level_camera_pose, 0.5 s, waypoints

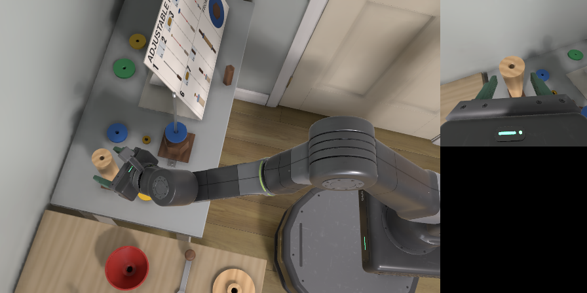R -188 971 304, -71 59 39, 48 0 88, 73. Camera 1132, 8 94 35, 100 -8 0
R453743326429559539548500588073

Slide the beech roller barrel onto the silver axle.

R449748328429559539548500588073
